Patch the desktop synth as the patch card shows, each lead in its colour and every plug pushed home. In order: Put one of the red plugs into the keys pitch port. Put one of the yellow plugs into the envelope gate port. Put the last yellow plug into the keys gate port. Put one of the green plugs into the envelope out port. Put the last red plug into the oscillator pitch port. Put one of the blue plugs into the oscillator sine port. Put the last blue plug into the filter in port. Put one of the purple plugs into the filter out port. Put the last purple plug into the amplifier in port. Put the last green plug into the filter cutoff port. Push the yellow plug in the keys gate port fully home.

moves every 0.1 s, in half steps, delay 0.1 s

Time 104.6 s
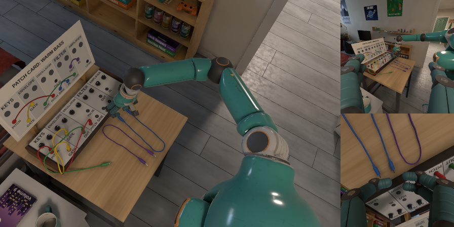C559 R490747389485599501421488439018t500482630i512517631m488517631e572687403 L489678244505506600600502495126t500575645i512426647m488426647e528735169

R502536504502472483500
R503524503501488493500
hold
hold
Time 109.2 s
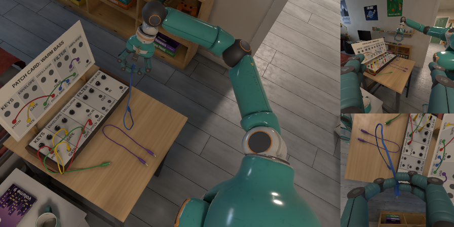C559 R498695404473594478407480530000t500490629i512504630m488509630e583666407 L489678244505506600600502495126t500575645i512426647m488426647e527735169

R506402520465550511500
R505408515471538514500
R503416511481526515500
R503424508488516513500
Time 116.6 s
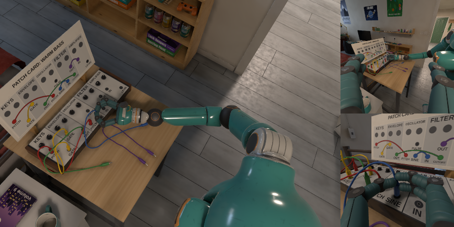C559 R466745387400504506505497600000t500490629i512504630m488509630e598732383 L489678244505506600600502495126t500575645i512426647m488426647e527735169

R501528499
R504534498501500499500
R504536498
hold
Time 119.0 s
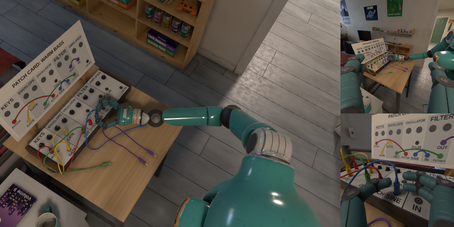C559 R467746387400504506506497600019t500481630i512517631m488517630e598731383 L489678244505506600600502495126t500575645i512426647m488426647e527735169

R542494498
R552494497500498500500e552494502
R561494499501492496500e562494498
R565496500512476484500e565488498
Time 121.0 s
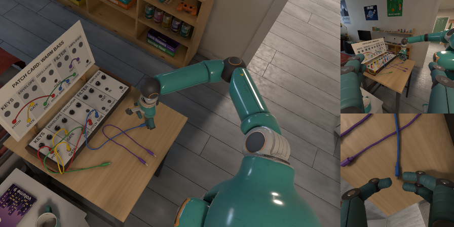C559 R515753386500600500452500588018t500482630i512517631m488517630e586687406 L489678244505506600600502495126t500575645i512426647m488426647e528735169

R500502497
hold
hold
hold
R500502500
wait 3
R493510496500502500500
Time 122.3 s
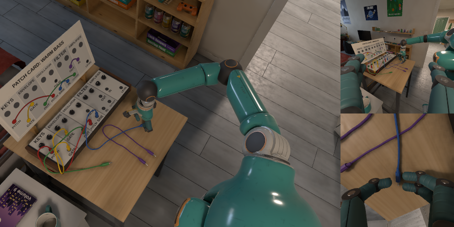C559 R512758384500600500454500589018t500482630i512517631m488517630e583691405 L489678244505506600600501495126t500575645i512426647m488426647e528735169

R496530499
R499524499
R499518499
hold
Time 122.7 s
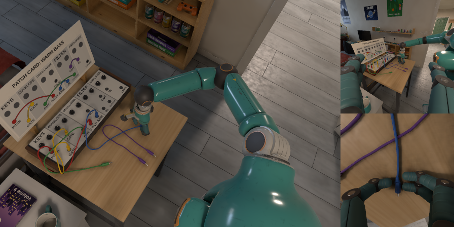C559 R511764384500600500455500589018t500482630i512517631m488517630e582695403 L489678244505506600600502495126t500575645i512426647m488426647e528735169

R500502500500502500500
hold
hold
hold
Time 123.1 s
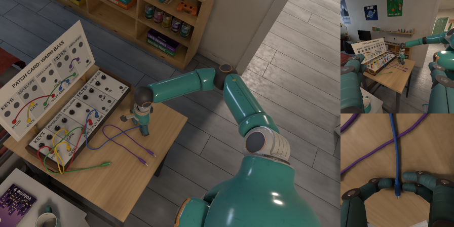C559 R510765384500600500456500590018t500482629i512517631m488517630e582695403 L489678244505506600600502495126t500575645i512426647m488426647e528735169

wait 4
Rt500505500i500495500m500496501
hold
Ri500495500m500495500
Rt500503500i500495500m500495500
Rt500503500i500495500m500495500
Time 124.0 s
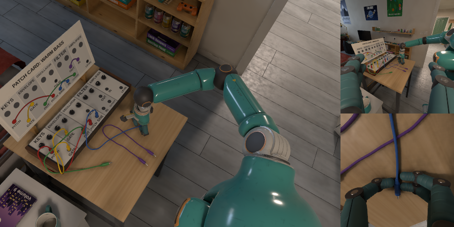C559 R510765384500600500456500590009t500486630i512512631m488512631e582695403 L489678244505506600600502495126t500575645i512426647m488426647e528735169

Rt500499500i500495500m500499500
Ri500495500
Ri500495499m500501499
Ri500494500
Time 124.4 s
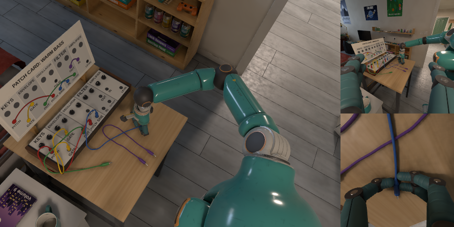C559 R510765384500600500456500590006t500486630i512507631m488511631e581695403 L489678244505506600600501495126t500575645i512426647m488426647e528735169

Ri500495500
Rt500501500i500500499
Rt500509495i500495496m500493497
Rt500516490i500490492m500488493
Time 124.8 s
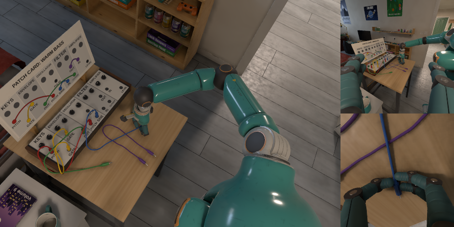C559 R510765384500600500456500590005t500485630i512504631m488512630e582695403 L489678244505506600600502495126t500575645i512426647m488426647e528735169

Rt500519487i500486490m500484491
R500492500i500486490
R499482501t500515490i500487492m500487493
R497470503t500512493i500489494m500489495
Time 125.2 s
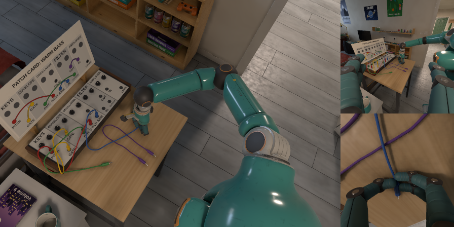C559 R510764384500600500456500590000t500490628i512503630m488509629e582695403 L489678244505506600600501495126t500575645i512426647m488426647e528735169

R492458503t500509495i500491495m500492496
R485448505500498508500t500508496i500492496m500493497
R475442509502494524500
R468444514502492542500
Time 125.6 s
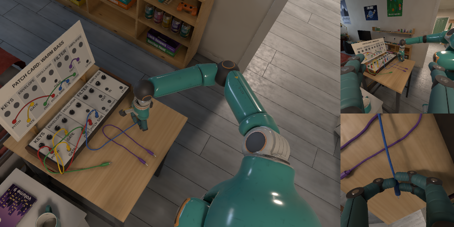C559 R508755385495600500455498589001t500489629i512504631m488510630e582691404 L489678244505506600600501495126t500575645i512426647m488426647e528735169

R460450517497492562500m500492496
R455458519493494575500t500510494i500491494
R448464520487500581500t500512493i500489493m500490495
R446470520480508580500t500513492i500488492m500488494
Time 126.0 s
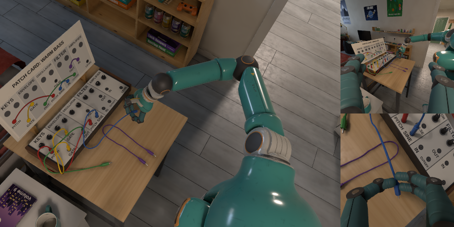C559 R498744389450587497457478588001t500489629i512504631m488510631e597685407 L489678244505506600600502495126t500575645i512426647m488426647e528735169

R448476517472516577500t500515490i500486490m500487492
R452484516466522575500t500517488i500485489m500485491
R458490513464526571500t500518487i500484488m500484490
R458496513466530566500
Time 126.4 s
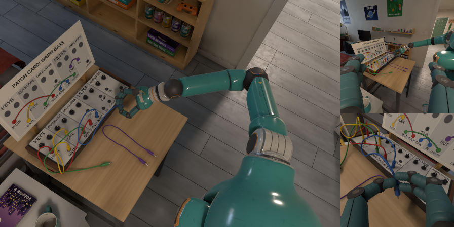C559 R486738392411546493482479596000t500490629i512504631m488509630e610696403 L489678244505506600600501495126t500575645i512426647m488426647e528735169

R458500513471532560500
R457504512475530553500i500483488
R458512510483522536500
R461518507491514519500t500516489i500485490m500486492
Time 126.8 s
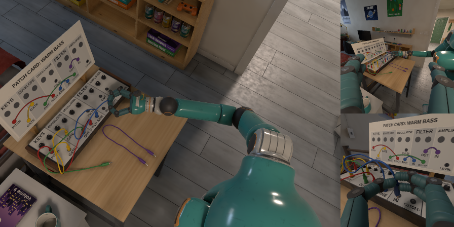C559 R477737396400505508508497600000t500490629i512504631m488509630e610731383 L489678244505506600600502495126t500575645i512426647m488426647e528735169

R470520505497506509500t500515490i500486490m500487492
R482520502t500511493i500489493m500490495
Rt500509495i500491494m500492496
hold
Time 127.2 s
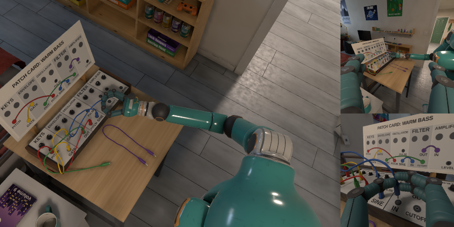C559 R471741397401499512512500599000t500489629i512504632m488509631e603737376 L489678244505506600600502495126t500575645i512426647m488426647e528735169

hold
R503506503493500499500
R506508503490500499500
R504508501
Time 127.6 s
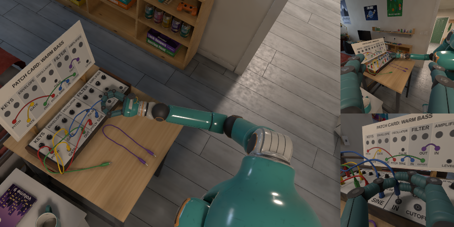C559 R472742397401500512512503599000t500489629i512504632m488509631e603737376 L489678244505506600600502495126t500575645i512426647m488426647e528735169

R500506500
R500506500
R500506500
R500508500
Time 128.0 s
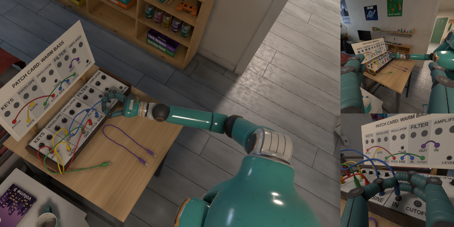C559 R472743397401501512512504599000t500489629i512504632m488509631e603737376 L489678244505506600600501495126t500575645i512426647m488426647e528735169

R500508500
R500506500499500499500
Rt500510494i500490494m500491495
Rt500512493i500489493m500489494
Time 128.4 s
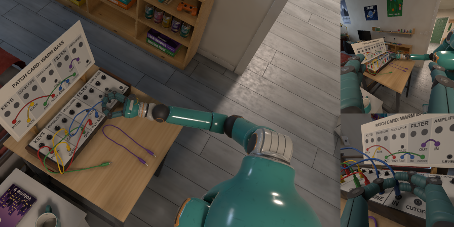C559 R472744397401501512512504599000t500489629i512504632m488509631e603737376 L489678244505506600600502495126t500575645i512426647m488426647e528735169

Rt500514491i500487492m500488493
R500504500t500516488i500485489m500486491
R500508500t500518487i500484488m500484490
R500512500t500519486i500483487
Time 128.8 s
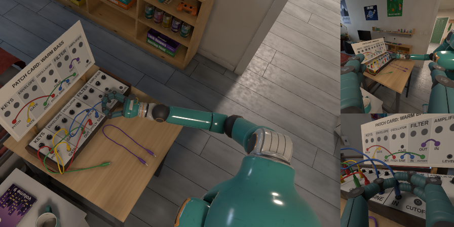C559 R472744397401501512512504599000t500490629i512503632m488509631e603737376 L489678244505506600600501495126t500575645i512426647m488426647e528735169

R500516500i500483488
R500518500
R503524500m500483490
R504530498
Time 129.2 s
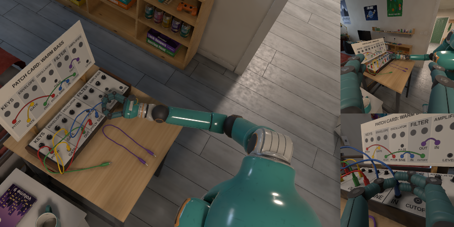C559 R472745397401500512512504599000t500490629i512503632m488509631e603737376 L489678244505506600600502495126t500575645i512426647m488426647e528735169

R504536498
R504538498
hold
hold
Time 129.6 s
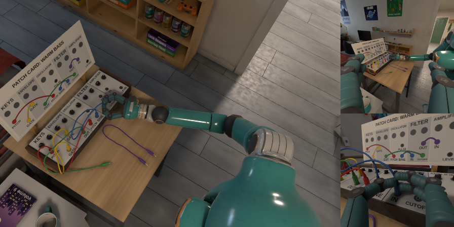C559 R472746397401498512512504599000t500490629i512503632m488509631e602737377 L489678244505506600600502495126t500575645i512426647m488426647e528735169

R504530498
R503520500
R501512499
R500506500
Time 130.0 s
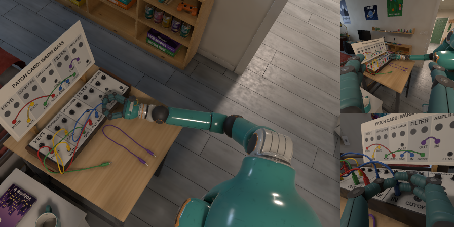C559 R472746397401500512512504599000t500490629i512503632m488509631e603737377 L489679244505506600600501495126t500575645i512426647m488426647e528735169

R500504500
hold
hold
hold
hold
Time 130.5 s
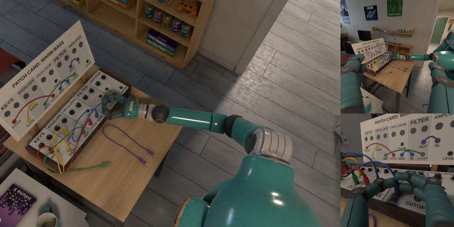C559 R472746397401501512512504599000t500490629i512503632m488509631e603737376 L489678244505506600600502495126t500575645i512426647m488426647e527735169

Rt500513490i500490491m500489492
Rt500501497i500503497m500499497
Rt500493500i500512499m500507499
Rt500492500i500513499m500508500
Rt500491502i500511500m500508501
Rt500496501i500505500m500504500
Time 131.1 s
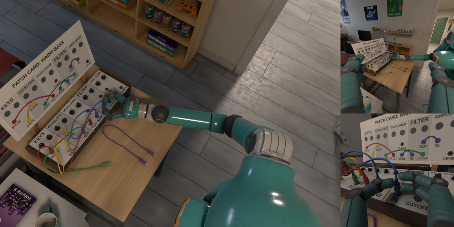C559 R472747397401501512512505599011t500485629i512512630m488514630e603737376 L489678244505506600600502495126t500575645i512426647m488426647e528735169

Rt500499500m500501500
R503500500t500501500m500499500
R510498498
R521498495
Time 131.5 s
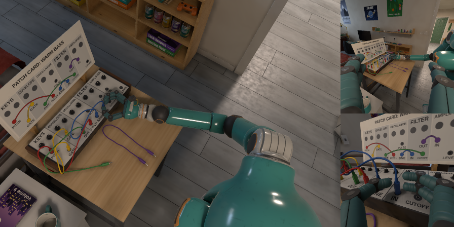C559 R473747397401501512512505599019t500481630i512517630m488517631e603737376 L489678244505506600600502495126t500575645i512426647m488426647e528735169

R534498490
R543498486
R553496478500498500500
R558496467498494496500
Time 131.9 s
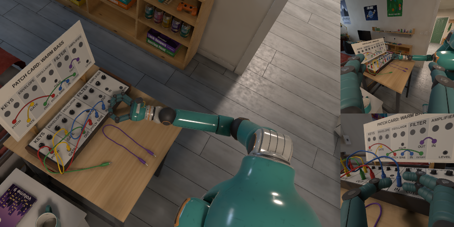C559 R480746395401501512512504599018t500482630i512517630m488517631e610738374 L489678244505506600600502495126t500575645i512426647m488426647e528735169

R562496457492488482500
R562496445485482464500e565450536
R557496436481486447500e546442548
R550498434481494436500e515446549
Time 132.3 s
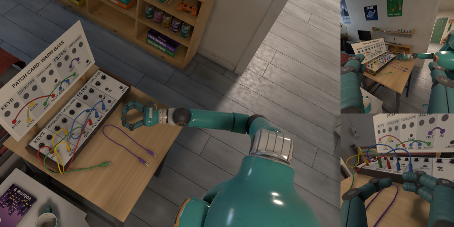C559 R493746384402521502504511599018t500482630i512517630m488517631e624732376 L489678244505506600600501495126t500575645i512426647m488426647e527735169

R546498430482502431500e478446559
R541502426483510427500e439440572
R538508429485518426500e403460560
R533504435486522430500e378486537
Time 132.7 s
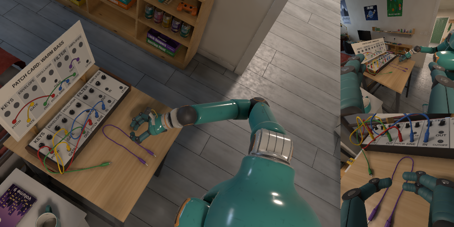C559 R503746368424565499516520597018t500482630i512517630m488517631e621721388 L489678244505506600600502495126t500575645i512426647m488426647e527735169

R530510435486526430500e359506514
R526508437488530431500e346502501
R522510441489530430500e351502484
R519516447490530431500e366496477
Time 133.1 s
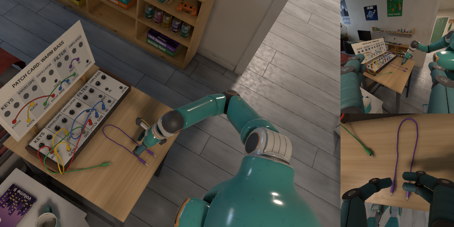C559 R511749355465594503545514588018t500482630i512517630m488517631e593720393 L489678244505506600600502495126t500575645i512426647m488426647e527735169

R514518456492524447500e400484484
R512526470496514466500e445480495
R508522483498508482500e476486499
R504510493e492494500
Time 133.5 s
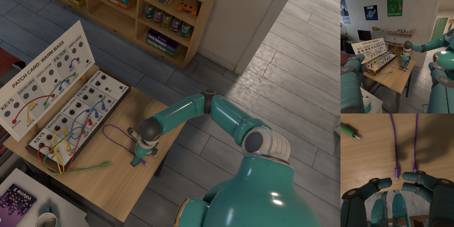C559 R515753346499600501561500580018t500482630i512517630m488517631e572717390 L489678244505506600600501495126t500575645i512426647m488426647e527735169

hold
hold
hold
hold
R493510504
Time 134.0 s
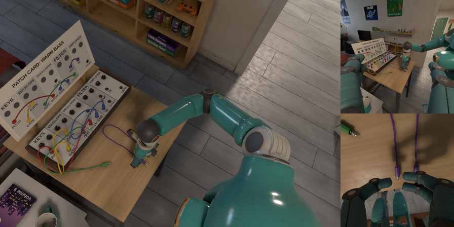C559 R515754346500600500561500579018t500482630i512517630m488517631e571717390 L489678244505506600600502495126t500575645i512426647m488426647e527735169

R488522510
R486530512
R488534510
R492534509
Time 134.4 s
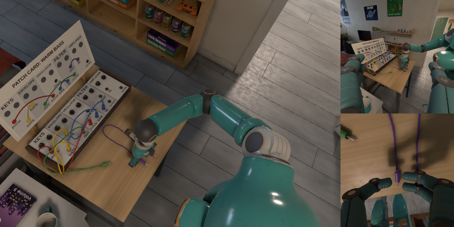C559 R513758348501600500561500579018t500482630i512517630m488517631e572717390 L489678244505506600600502495126t500575645i512426647m488426647e527735169

R496530504
R499524501
R500518500
hold
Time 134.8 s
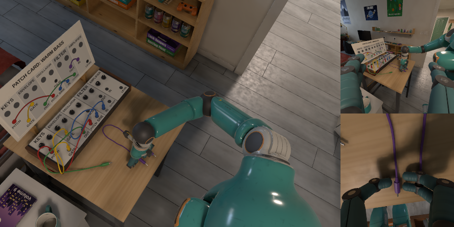C559 R512764349500600500561500579018t500482630i512517630m488517631e573719389 L489678244505506600600502495126t500575645i512426647m488426647e527735169

hold
R500500500499500501500
hold
Rm500501500
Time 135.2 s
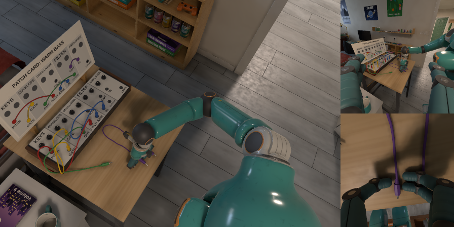C559 R512765349500600500561500579018t500482630i512517630m488517631e574720389 L489678244505506600600502495126t500575645i512426647m488426647e527735169

hold
Rt500504500i500496500m500496500
Rt500505500i500495500m500495500
Rt500505500m500495500
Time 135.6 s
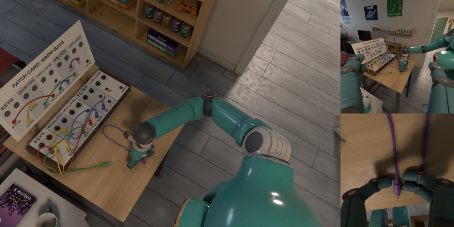C559 R512765349500600500561500579017t500483630i512517630m488516631e574720389 L489678244505506600600502495126t500575645i512426647m488426647e527735169

Rt500504500i500495500m500495500
Rt500503500i500495500m500495500
Rt500498500m500500499
Ri500495500m500501499
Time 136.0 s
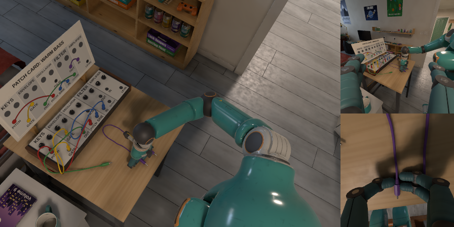C559 R512765349500600500561500579006t500487630i512511630m488511631e574720389 L489678244505506600600502495126t500575645i512426647m488426647e527735169

Rt500498499i500495500
Rt500501499i500501500m500499500
Rt500509495i500496497m500493497
Rt500515491i500491494m500488494
